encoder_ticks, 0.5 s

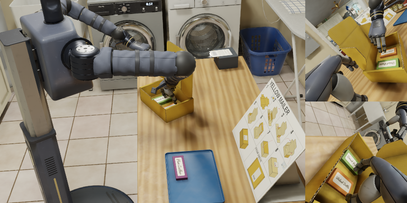R joints 85 31 -124 97 73 -14 -20, 509 -46 68, 31 0 -95, 0 100 0, 60, tips 15 10 125, 24 84 125, 7 84 126, -10 40 65, -21 39 60. L joints 82 62 -114 101 -26 13 98, 526 190 144, 19 -31 -93, -51 78 -36, 73, tips 15 -3 124, 24 -90 126, 6 -91 125, -10 -40 66, -21 -39 60. Torso joints 755. Base. Camera -311 -1394 1084, 40 74 -55, 86 -51 -7
3018,2400,640,3151,2878,1883,1824,60,15,10,125,24,84,125,7,84,126,-10,40,65,-21,39,60,2977,2753,756,3199,1752,2194,3165,73,15,-3,124,24,-90,126,6,-91,125,-10,-40,66,-21,-39,60,755,0,0,2048

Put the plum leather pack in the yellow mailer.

3044,2515,650,3258,2829,1924,1811,66,15,6,125,24,87,125,7,87,126,-10,40,65,-21,39,59,2980,2752,754,3200,1750,2192,3167,73,15,-3,125,24,-91,125,6,-91,125,-10,-40,65,-21,-39,59,755,0,0,2048
